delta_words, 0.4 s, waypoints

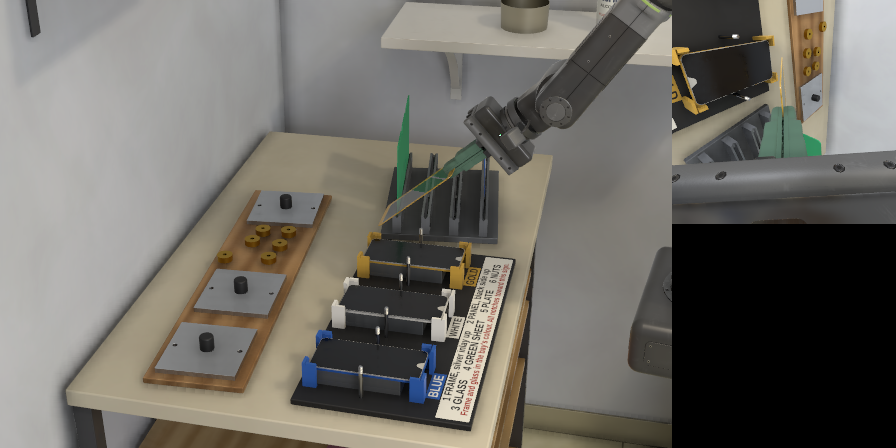R 169 753 1610, -71 66 23, -65 -75 16, 0. Base. Camera 948, -1 47 88, 100 2 0

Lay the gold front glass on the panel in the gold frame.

R left 10 down 35 near 17 ccw 1 tipleft 6
